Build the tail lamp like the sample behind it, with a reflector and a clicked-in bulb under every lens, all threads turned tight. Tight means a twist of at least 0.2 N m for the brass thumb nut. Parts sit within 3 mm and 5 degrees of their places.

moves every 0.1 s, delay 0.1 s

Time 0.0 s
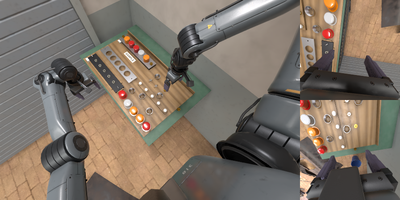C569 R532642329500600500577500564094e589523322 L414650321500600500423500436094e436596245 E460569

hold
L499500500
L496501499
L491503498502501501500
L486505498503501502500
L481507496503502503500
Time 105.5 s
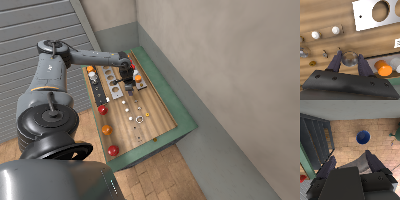C561 R591646190500600500557500418094e579527134 L461686366500600500494500600049e404579340 E555561

L450500511
L450500512
L450500513
L450500512
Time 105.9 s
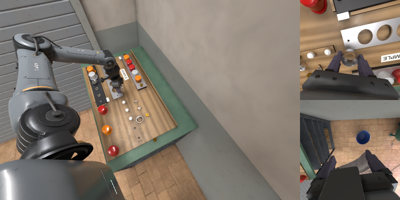C561 R591646190500600500557500418094e579527134 L439686372500600500494500600049e395570335 E555561

L451500512
L451500512e490491492
L450500512e490494492
L451499511
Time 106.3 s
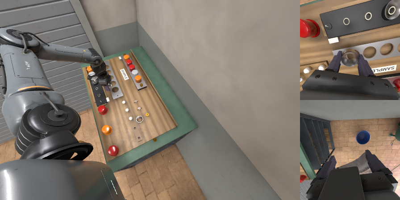C561 R591646190500600500557500418094e579527134 L417686377500600500494500600049e389564331 E555561

L455500510
L461500509
L470500508
L478500506
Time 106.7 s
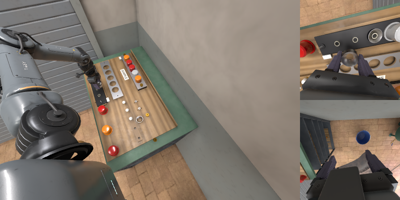C561 R591646190500600500557500418094e579528134 L397686381500600500494500600049e387563329 E555561

L486500503
L491500502
L494500501
L497500501
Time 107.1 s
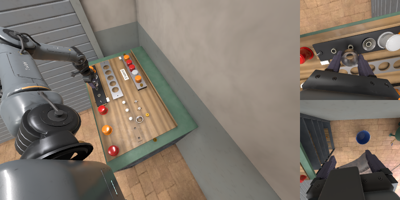C561 R591646190500600500557500418094e579528134 L390686383500600500494500600049e387563329 E555561

hold
L500500500
hold
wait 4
L499510500504500502500
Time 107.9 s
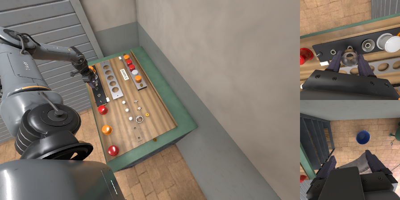C561 R591646190500600500557500418094e579528134 L389686383500600500494500600049e387563329 E555561

L499519499508500504500
L500523498510500504500
L499521499510500504500
L499516500507500503500
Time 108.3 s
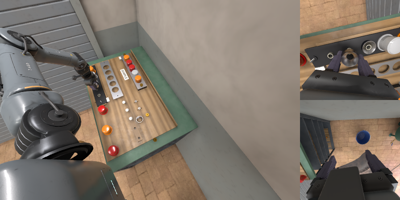C561 R591646190500600500557500418094e579527134 L389693383495599510494490599049e387564329 E555561

L500512500504500502500
L500508500
L500506500
L499503501
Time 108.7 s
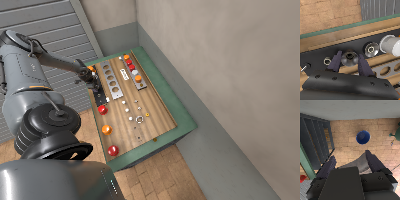C561 R591646190500600500557500418094e579527134 L388699383492598517494483598049e389567330 E555561

L499502501
L499502501496500498500
L500503501493500496500
L500504501492500496500
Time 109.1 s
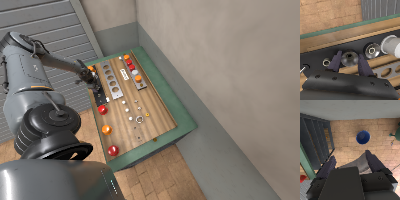C561 R591646190500600500557500418094e579527134 L388700383493599514494485599049e390568331 E555561

L500505500493500497500
L500505500494500497500
L500504500494500497500
L500502500
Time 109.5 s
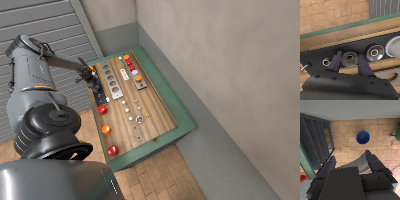C561 R591646190500600500557500418094e579528134 L388702384499600504494496600049e393573333 E555561

L501501500499500500500
hold
hold
L500500500500500500511
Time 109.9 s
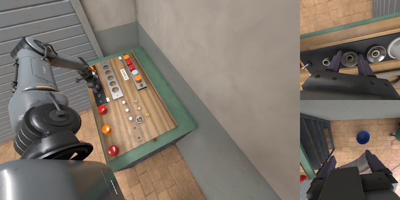C561 R591646190500600500557500418094e579527134 L388703383500600500493500600049e394574334 E555561

hold
hold
hold
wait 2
L500492500
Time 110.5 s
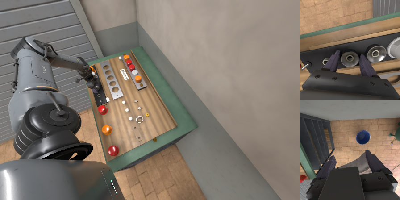C561 R591646190500600500557500418094e579527134 L388703383500600500493500600060e394574334 E555561

L501477499
L507466495500500500506
L517463487
L529471479499501500500
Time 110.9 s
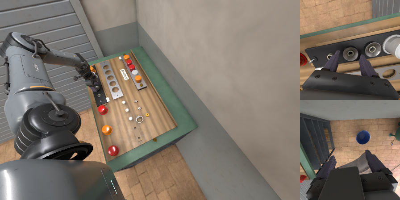C561 R590646190500600500557500418094e579527134 L389694383500600501493499600060e390567331 E555561

L539485473499502500500
L544496469500502499500e492494492
L544500467
L543501468499501500500
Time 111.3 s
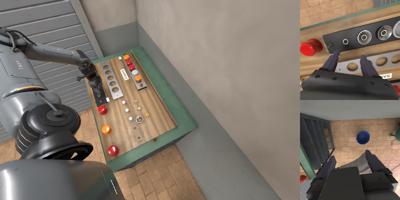C561 R591646190500600500557500418094e579528134 L406686371500600501496499600066e384559326 E555561

L544501469499502500500
L544501469
L543500468500501500500
L544500468500502500500
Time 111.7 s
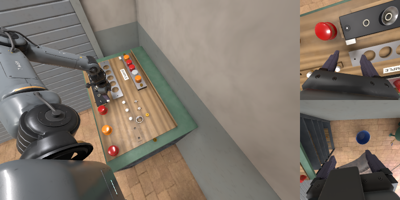C561 R591646190500600500557500418094e579527134 L425686357500600500497500600066e385560327 E555561

L544500468
L544500469500501500500
L544500469500501500500
L544500469499502500500
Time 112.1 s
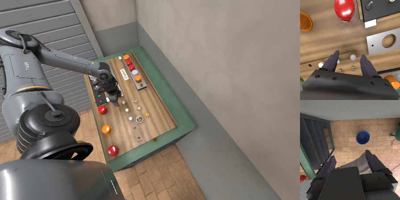C561 R590646190500600500557500418094e579527134 L444686343500600501500499600066e390566332 E555561

L544501469
L544502469500501500500
L543504468500502500500
L540509471e538530513
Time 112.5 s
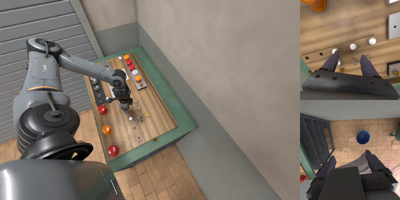C561 R591646190500600500557500418094e579527134 L464686329500600500502500600066e402578339 E555561

L535516475e539528510
L526521482
L514522489
L506519495
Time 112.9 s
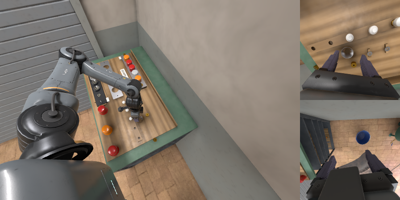C561 R591646190500600500557500418094e579527134 L480692318500600500503500600066e418591343 E555561

L502513499
L500507500
L499503500
hold
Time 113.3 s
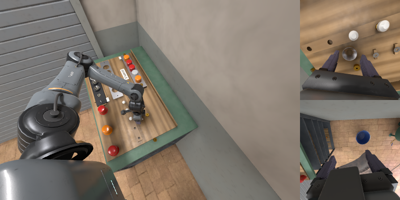C561 R591646190500600500557500418094e579527134 L481698317500600500503500600066e421595342 E555561

hold
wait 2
L501509500
L501518499
L501517498
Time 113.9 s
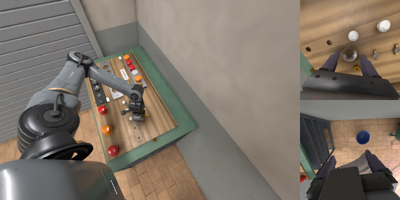C561 R590646190500600500557500418094e579527134 L481700317500600500503500600066e422596342 E555561

L500512500
L500506501
L500502500
hold
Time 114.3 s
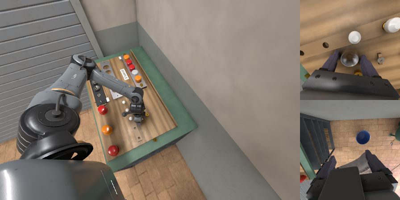C561 R590646190500600500557500418094e579527134 L481706317499600500503500600066e423598342 E555561

L500500500500500499479
hold
hold
hold
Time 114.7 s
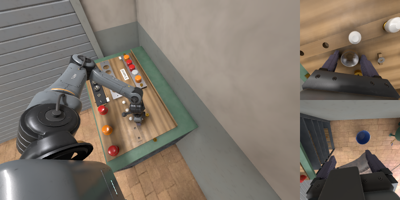C561 R590646190500600500557500418094e579527134 L482706317500600500503500600066e422598342 E555561

hold
hold
hold
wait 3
L499485501
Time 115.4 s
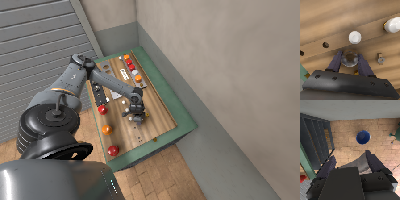C561 R591646190500600500557500418094e579527134 L482706317500600500503500600048e422598342 E555561

L495469503
L486461509
L475461514
L465471521
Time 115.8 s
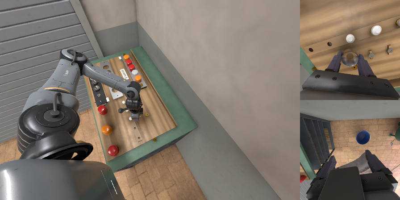C561 R591646190500600500557500418094e579527134 L477692319501600500503500600048e417591342 E555561

L459484525
L455493527
L454498528
L453500528
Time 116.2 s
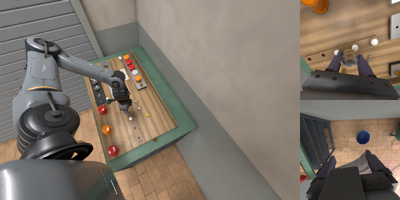C561 R591646190500600500557500418094e579527134 L458686330500600500503500600048e399576337 E555561

L454500528
L454500528e479478483
L454500528e482481484
L454500528e486484486
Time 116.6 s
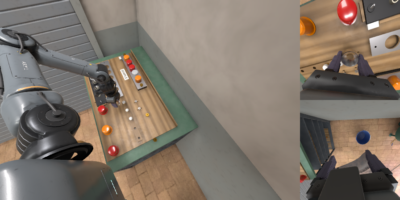C561 R591646190500600500557500418094e579527134 L438686343501600500503500600048e388564330 E555561

L453500528
L453500528
L454500527
L457500526
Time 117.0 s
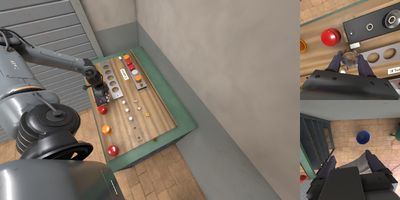C561 R590646190500600500557500418094e579527134 L417686355501600500503500600048e383557324 E555561

L462500524
L469500519501500501500
L477500513
L485500509
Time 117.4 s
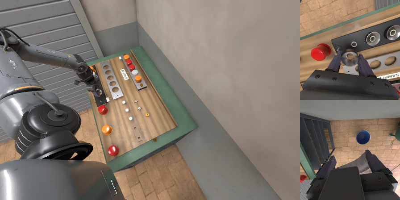C561 R591646190500600500557500418094e579527134 L401686365500600500503500600048e383556323 E555561

L491500506
L495500503
L497500501
hold
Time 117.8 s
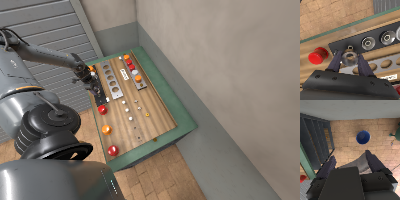C561 R591646190500600500557500418094e579527134 L397686367500600500503500600048e383556324 E555561

hold
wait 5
L500509500504500502500
L499519500508500504500
L499523499510500505500
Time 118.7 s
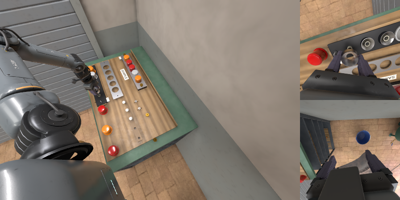C561 R590646190500600500557500418094e579527134 L397687367498600503503497600048e383556324 E555561

L499521499510500505500
L499516500507500503500
L500512500
L500508500501500501500
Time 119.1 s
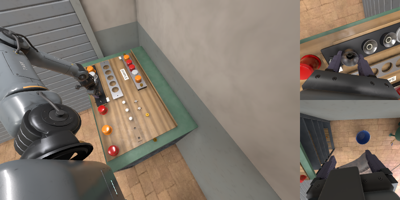C561 R591646190500600500557500418094e579527134 L396696367492598516504484599048e385560327 E555561

L500506500
hold
L499502501499500499500
L499502502496500498500
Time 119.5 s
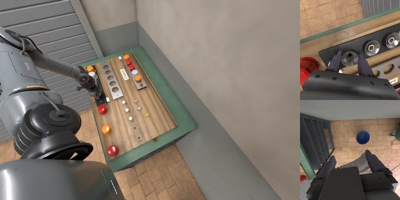C561 R591646190500600500557500418094e579527134 L396699367491598517504483599048e386562328 E555561

L500503501493500497500
L500504500493500496500
L500505500493500496500
L500505500493500497500
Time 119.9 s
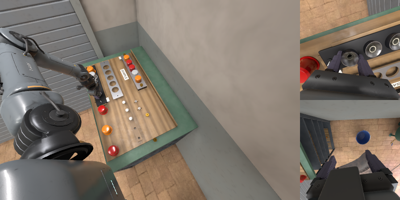C561 R591646190500600500557500418094e579527134 L396701367496600509503491600048e387564329 E555561

L501504500494500498500
L500503500497500498500
L500501500499500499500
hold
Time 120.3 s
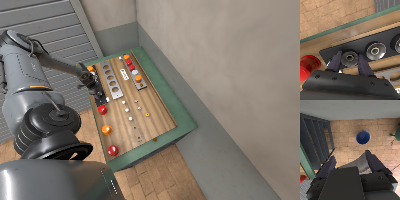C561 R591646190500600500557500418094e579527134 L396703367500600500503500600048e389567330 E555561

hold
L500500500500500500511
hold
hold
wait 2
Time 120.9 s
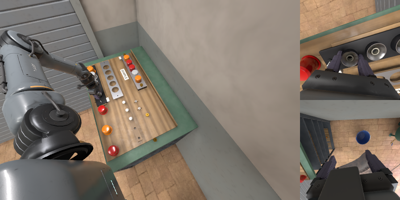C561 R591646190500600500557500418094e579527134 L396703367500600500503500600048e389567330 E555561

hold
L501498500
L502486499
L506472498500500500482e487484488
